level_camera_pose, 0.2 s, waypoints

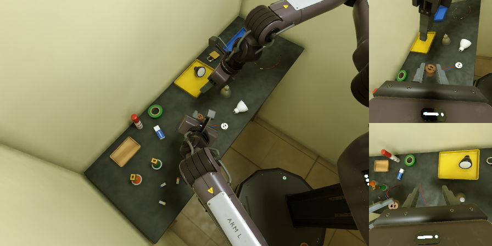R 55 649 450, -47 88 8, 51 20 84, 60. L 21 659 320, 8 61 78, 86 35 -36, 27. Camera 1613, -4 91 41, 100 5 0
R514662362453588508551520584060 L505665330508561578586535464027

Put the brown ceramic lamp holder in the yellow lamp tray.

R514656350452588492538528588060 L505665330508561578586535464017
